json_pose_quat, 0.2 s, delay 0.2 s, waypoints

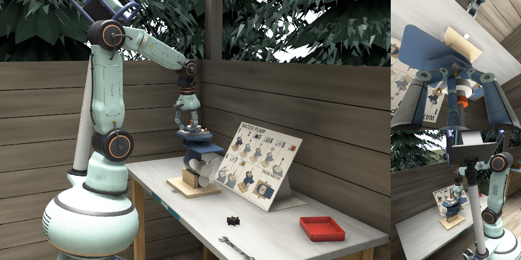R 301 57 996, 9 8 -99, -5 100 8, 13, tips 0 -15 146, 8 12 144, -13 -3 143. Base. Camera -430 -1376 1313, 46 87 -20, 88 -47 0
{"arm": {"position": [0.301, 0.057, 0.996], "rotation": [0.046, -0.025, 0.998, 0.040], "gripper": 0.013, "thumb": [0.000, -0.015, 0.146], "index": [0.008, 0.012, 0.144], "middle": [-0.013, -0.003, 0.143]}, "base": [0.000, 0.000, 0.000]}

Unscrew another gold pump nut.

{"arm": {"position": [0.301, 0.057, 0.998], "rotation": [0.046, -0.023, 0.998, 0.040], "gripper": 0.014, "thumb": [0.000, -0.016, 0.146], "middle": [-0.014, -0.002, 0.143]}}
